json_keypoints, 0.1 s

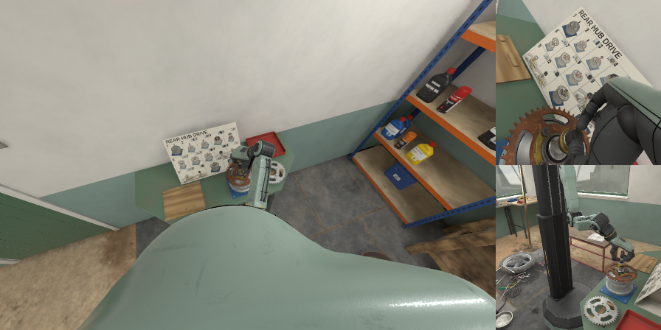R 587 -98 199, 1 -1 -100, 81 59 0, 7, tips 22 37 129, 25 72 131, 8 53 76, -13 52 68. Base. Head -14 58. Camera 97 -16 993, 52 -13 -84, -24 -97 0
{"arm": {"points": [586.6, -97.0, 319.3, 576.2, -105.8, 199.3, 598.2, -89.9, 199.3], "thumb": [22.5, 36.5, 129.0], "index": [24.7, 72.2, 130.6], "middle": [8.4, 53.5, 76.4], "ring": [-13.4, 51.7, 68.1]}, "base": [0.0, 0.0, 0.000], "head": [-0.243, 1.006]}

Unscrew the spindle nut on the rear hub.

{"arm": {"points": [588.1, -96.1, 318.2, 583.0, -105.1, 198.3, 594.1, -88.5, 198.2], "thumb": [23.2, 45.6, 124.8], "index": [25.5, 63.9, 126.9], "middle": [8.3, 53.5, 77.1], "ring": [-13.4, 51.7, 68.0]}}
